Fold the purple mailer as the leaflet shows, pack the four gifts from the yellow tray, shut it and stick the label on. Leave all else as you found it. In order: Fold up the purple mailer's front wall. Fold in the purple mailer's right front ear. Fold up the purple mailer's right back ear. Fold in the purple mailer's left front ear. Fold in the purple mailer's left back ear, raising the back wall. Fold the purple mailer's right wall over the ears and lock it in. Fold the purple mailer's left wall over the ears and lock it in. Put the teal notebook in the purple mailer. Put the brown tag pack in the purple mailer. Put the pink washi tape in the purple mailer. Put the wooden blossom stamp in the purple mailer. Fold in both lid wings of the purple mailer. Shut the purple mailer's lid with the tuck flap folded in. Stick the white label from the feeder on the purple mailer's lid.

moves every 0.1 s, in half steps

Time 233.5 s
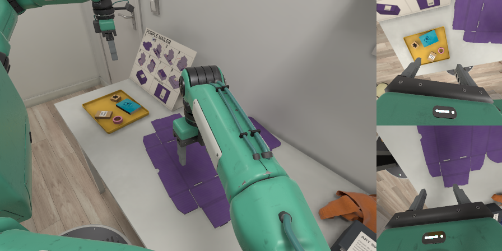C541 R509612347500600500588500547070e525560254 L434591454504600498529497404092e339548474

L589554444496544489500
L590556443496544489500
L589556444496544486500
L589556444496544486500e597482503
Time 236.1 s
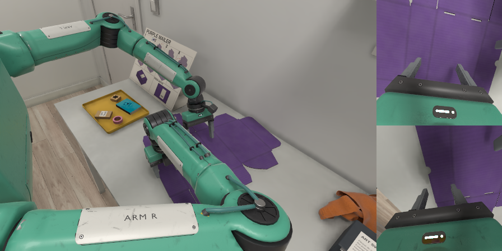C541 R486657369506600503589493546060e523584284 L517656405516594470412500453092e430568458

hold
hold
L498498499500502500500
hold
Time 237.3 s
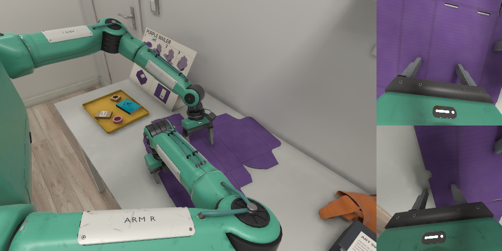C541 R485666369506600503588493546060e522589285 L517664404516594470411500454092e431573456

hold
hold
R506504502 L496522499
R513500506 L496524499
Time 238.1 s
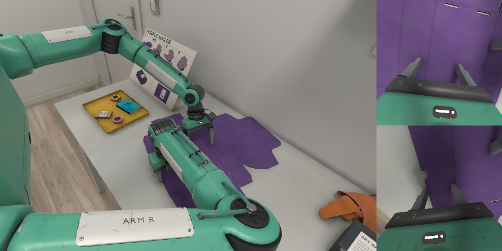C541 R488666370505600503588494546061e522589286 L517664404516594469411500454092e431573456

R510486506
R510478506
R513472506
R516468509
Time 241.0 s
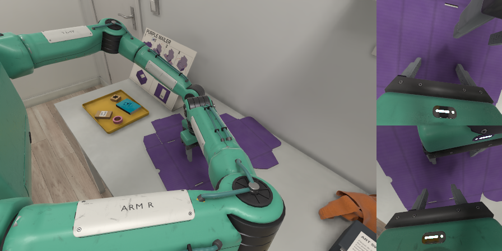C541 R513653383506600503588493546060e522581291 L517664404516594470411500454092e431573456

R478464489e505476491
R463470479e506482484
R448484472
R433492465
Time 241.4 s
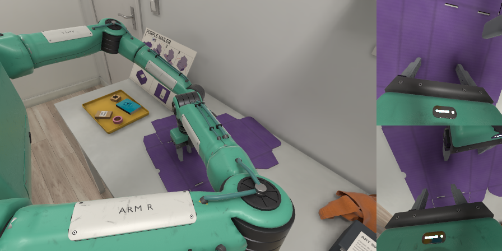C541 R503647379506600504588493546060e523577288 L517664404516594470411500454092e431573456

R421492460
R423496458
R432504463
R451526474e498514499
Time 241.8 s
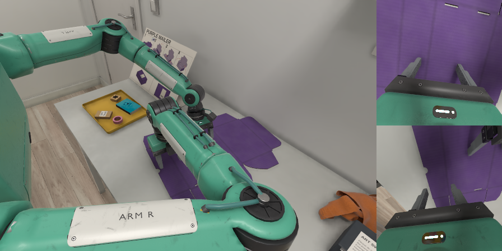C541 R488648370507600504588492546060e524579285 L517664404516594470411500454092e431573456

R470546485e496520505
R487562494
R497568497
R500556500
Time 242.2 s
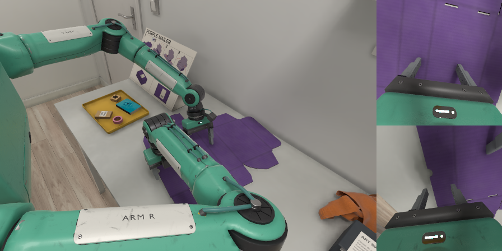C541 R485661369506600503588493546060e523585285 L517664404516594470411500454092e431573456

R502534501
R500524500
R500522500
R500514500
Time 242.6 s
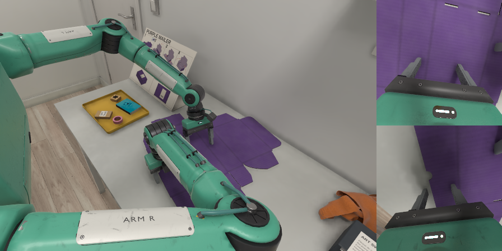C541 R485666369506600503588493546060e522589286 L517664404516594470411500454092e431573456

hold
hold
R509506502
R516502506
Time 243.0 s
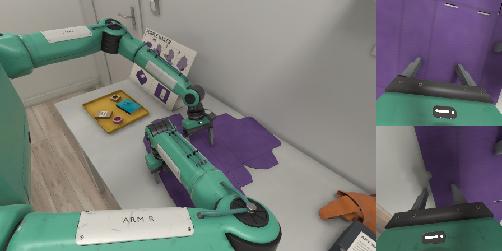C541 R485666369505600503588494546061e522589286 L517664404516594470411500454092e431573456

R525500511
R527500512
R518498507
R518496507
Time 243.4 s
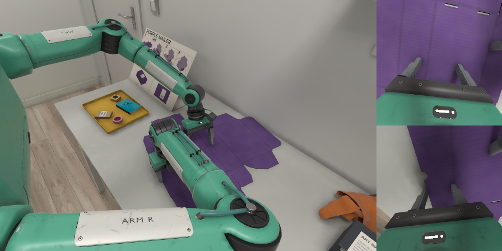C541 R488666370504600502588495547062e522589286 L518664404516594470411501454092e432573456

R516488509
R516480509
R518472510
R521468512
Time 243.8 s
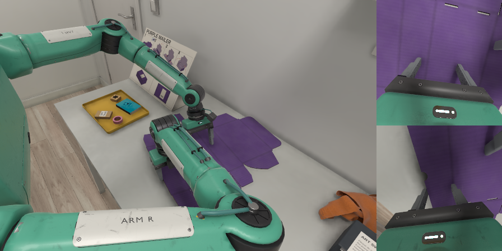C541 R488662370504600502588495547062e522587285 L518664404517594470411501454092e432573456

R527464515
R531462519e506468502
R539462522
R545464525
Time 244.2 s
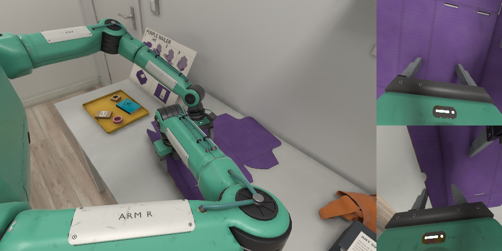C541 R493653373504600502588495546061e523581286 L518664404517594469411500454092e432574455

R547470524
R551476527
R552486528
R551494527
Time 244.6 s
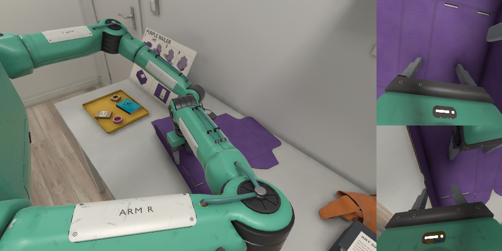C541 R504649378505600503588494546061e524579287 L518664404517594469411500454092e431573456

R546504526
R543512523
R536518520
R528520516
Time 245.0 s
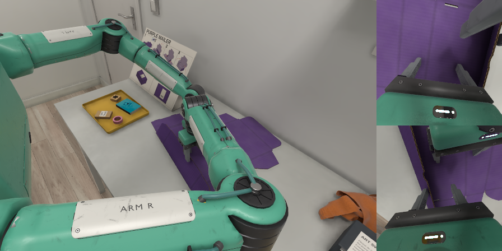C541 R512652383506600503588494546060e523580290 L518664404516594469411500454092e431573456

R518512510
hold
hold
hold
R492480494501498498509e504484493
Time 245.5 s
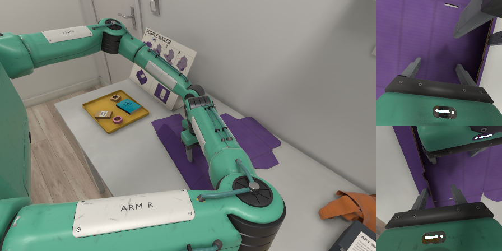C541 R513653383506600503588493546060e522581291 L518664404517594469411500454092e431573456

R484460481e507476482
R478462458499500502500e510478464
R475472434499500504500 L493524502502500501500
R473476414498500506500
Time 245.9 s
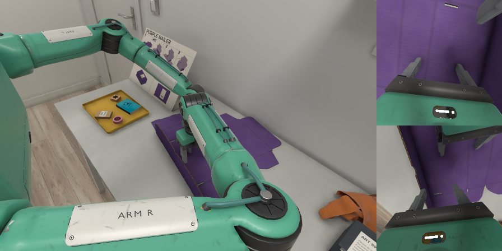C541 R509646375505600503588494547069e524576282 L518664404517594469411500454092e431573456

R469474403496500505500
R466474401495500506500
R465478402
R457498409496500505500e496496424
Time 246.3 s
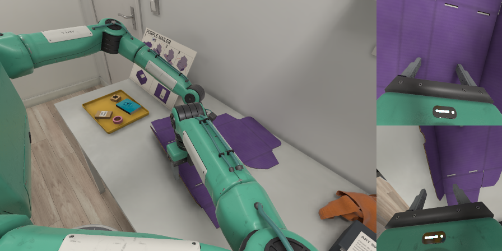C541 R503641353502600501588498547069e525574263 L518664404517594469411500454092e431573456

R449522415e493508434
R451538430e493516447
R459544447
R475554471
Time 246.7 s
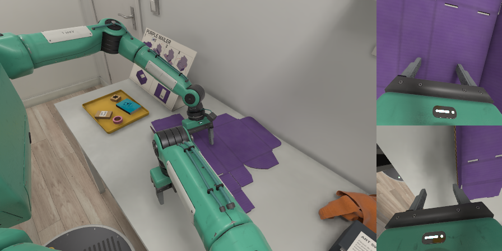C541 R493648338501600500588499547069e524577251 L518664404517594469411500454092e431573456

R495558490
R520538507
R539510519
R553488537
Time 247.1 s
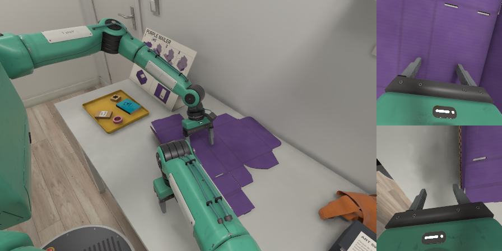C541 R496656338500600500588500547069e523581251 L518664404517594469411500454092e431573456

R557476553
R540476570e510484556
R518480581
R495492580
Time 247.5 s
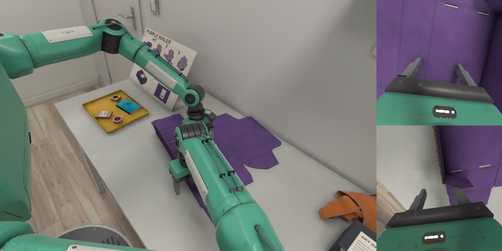C541 R505652352500600499588501547069e525578263 L518664404516594469411500454092e431573456

R481506573
R480520561
R486524548
R492516525
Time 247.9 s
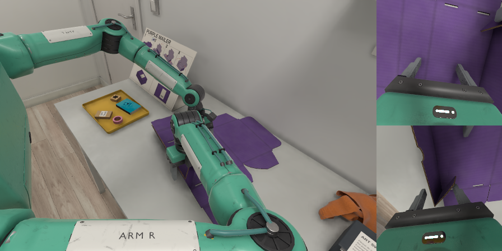C541 R501655366500600500588500547069e524582277 L518664404517594469411500454092e431573456

R496506507
hold
hold
hold
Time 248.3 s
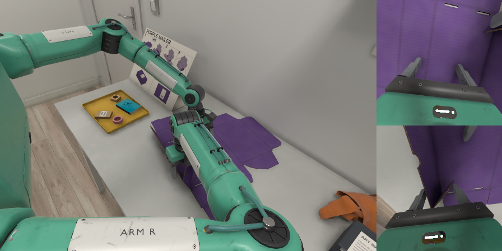C541 R501656367500600500588500547069e524582278 L518664404517594469411500454092e431573456

R500500503500500500460
R500500506500500500460
R500498506500500500460
R502500504500500500490
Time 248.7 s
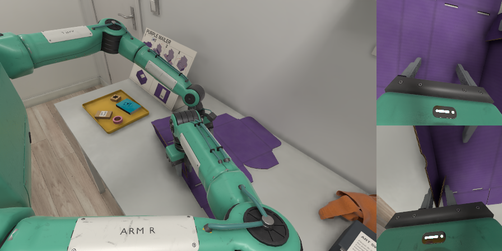C541 R501656367500600500588500547021e524582279 L518664404517594469411500454092e431573456

R502500501500500500487
hold
hold
hold
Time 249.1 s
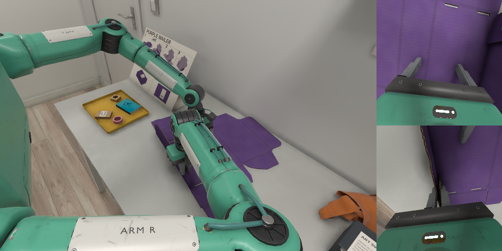C541 R501656368501600500589499546010e524582279 L517664404517594469411500454092e431573456

R500492497500498503540
R507484495500502503540
R518470491499514502537e505478488
R527462489499526502500
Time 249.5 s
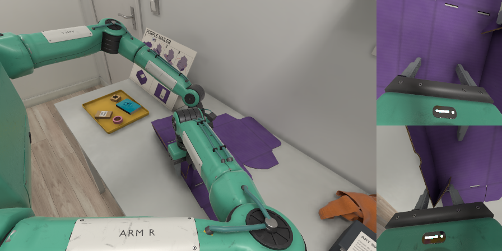C541 R503652367500600500591500542050e525580277 L518664404517594469411500454092e431573456

R541454485500540500500
R552454481500552500500
R557470485502556501500
R556488490500556503500
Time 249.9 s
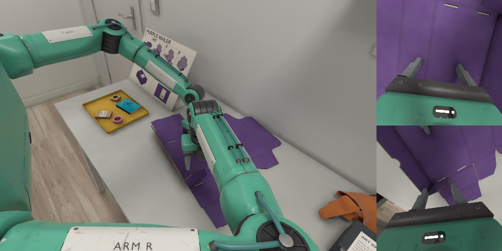C541 R514644363500600501600500507060e525576271 L518664404517594469412500453092e431573456

R559500492500558503500
R556506495502558501500e499506489
R554510495502556501500e499504492
R552514497503556503500e500506494
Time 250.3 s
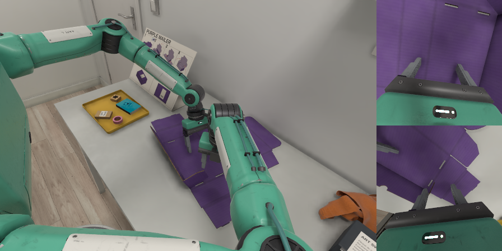C541 R527644362498600503593502463060e525577267 L518664404517594469412500453092e431573456

R553520503502556504500
R553526508500556503500
R554530514500556503500
R557532516502554504500
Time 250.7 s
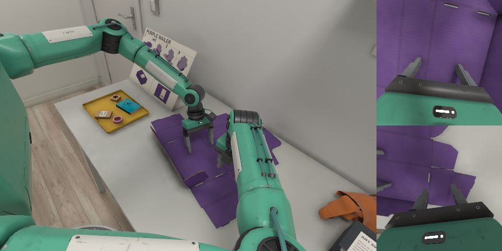C541 R539650363497600504569505427060e525581269 L518664404517594469412500453092e431573456

R561542520503546503500
R560550522502534501500
R547550519500518500500
R531544513
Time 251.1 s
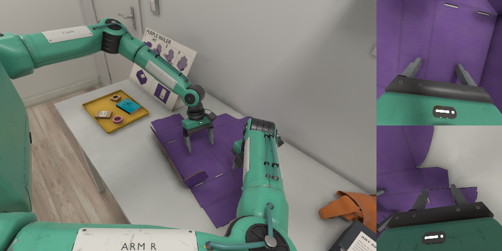C541 R551660367496600506547507412060e523587276 L518664404517594469412500453092e431573456

R515536507e495512522
R503526503501500498500
R499514502
hold
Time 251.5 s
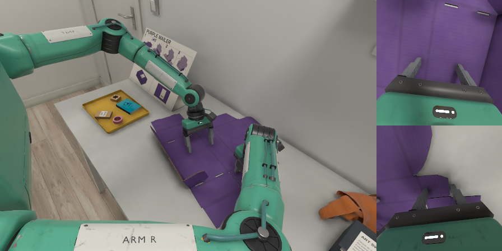C541 R553666368497600507547507412060e523589279 L518664404517594469412501453092e431573456

hold
R497504503
R496500507
R494500513
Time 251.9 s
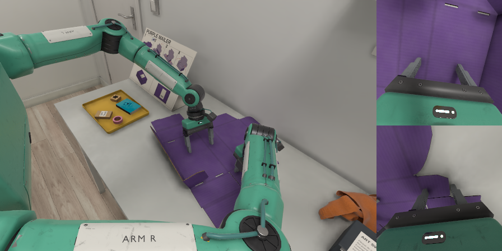C541 R553666368497600506547507412060e523589279 L518664404517594469412500453092e431573456

R493500515
R494496510
R494490510
R493480512
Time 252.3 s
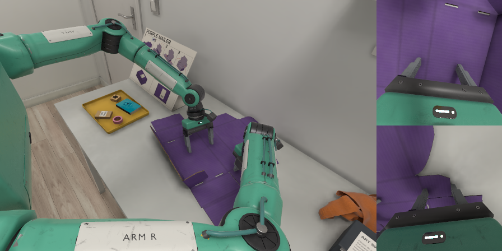C541 R552665369497600506546506412061e523589280 L517664404516594470412500453092e431573456

R491470514
R490462518502498501500
R488458524
R483456533
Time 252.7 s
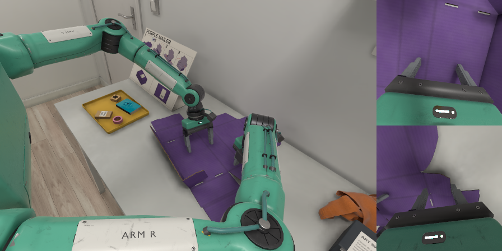C541 R551657371497600505546506412061e523585281 L517664404516594470412500453092e431573456

R478458542
R472464552
R468476559e494488545
R464490564507498504500
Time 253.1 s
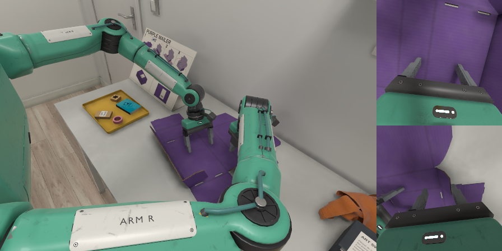C541 R547648380497600505546505411060e523581288 L517664404516594470412501453092e431573456

R463506566510498506500
R468524559516498509500
R473540551521498512500
R482554534522500514500
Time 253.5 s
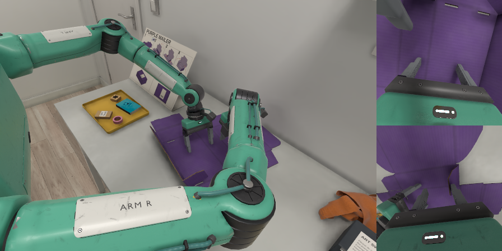C541 R540651393492599514546517413060e521585295 L517664404517594469412500453092e431573456

R487546525522500511500
R492540509521500510500
R500538497516500509500e495532478
R506526490512500505500e500518484
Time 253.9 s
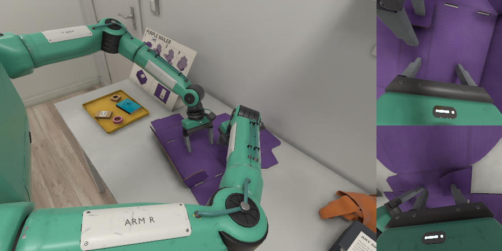C541 R538660396484595529544533417060e519594292 L517664404517594470412500453092e431573456

R507512488504500501500
hold
R502508494
hold
hold
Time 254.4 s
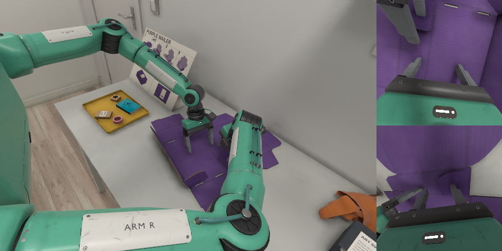C541 R539661395484594531544535417059e520595290 L518664404517594469411500453092e431573456

R498480490494500498533
R493456486488500495500 L493518502
R486452480485498493500 L488492508509500505500
R478466471482498490500 L480458514515500507500
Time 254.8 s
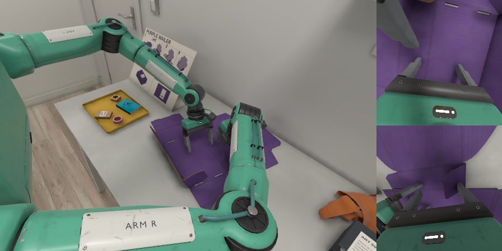C541 R538655392487596524546527415092e521590288 L517664405515595472411500454092e431572456

R456484465476500488500e504482498 L477420515518498510500e499430502
R432498463475500487500e504476508 L466406516519498511500e496420502
R416518463476500488500e501484511 L444424510518500510500e482432509
R416534466481500492500e497502510 L423450508514500509500e467446517
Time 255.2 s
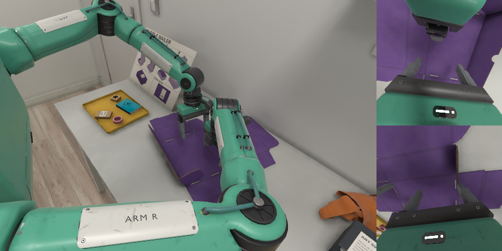C541 R525654384497600507547508412092e522584288 L509647408509598485412500453092e428556458

R428540473487500494500 L405472507512500507500e459458523
R450534482493500496500 L398478503510500506500e451462527
R475532489496500499500 L392482501510500506500e450468526
R491530495 L392484501509500508500e454474521
